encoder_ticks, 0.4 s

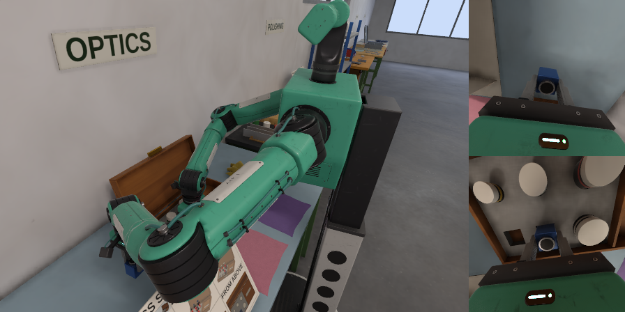R joints 66 -3 -105 86 -114 75 -75, 423 153 59, 1 1 -100, -16 -99 -1, 39. L joints 66 72 -93 108 -106 67 -59, 479 425 118, 0 -1 -100, 99 -15 0, 39. Torso joints 776. Base. Camera 46 898 829, 25 -84 -48, -95 -32 6
2799,2011,850,3023,746,2902,1191,39,2794,2866,988,3273,844,2810,1372,39,776,0,0,2048

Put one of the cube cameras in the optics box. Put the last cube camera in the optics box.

2788,2006,841,3004,739,2891,1184,29,2794,2866,988,3273,844,2811,1372,29,776,0,0,2048
